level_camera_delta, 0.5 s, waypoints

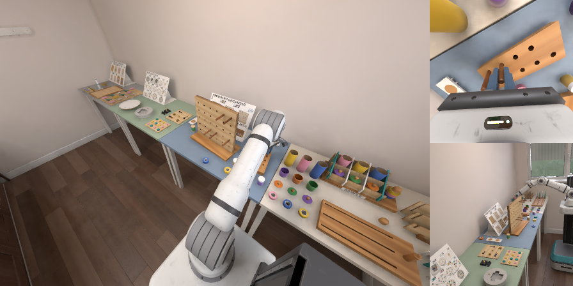R 370 713 688, 1 100 0, -84 0 -55, 11. Base. Head -51 42. Camera 790, 0 67 74, 100 0 0

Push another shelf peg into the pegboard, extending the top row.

R484441494502499489489 B500500500
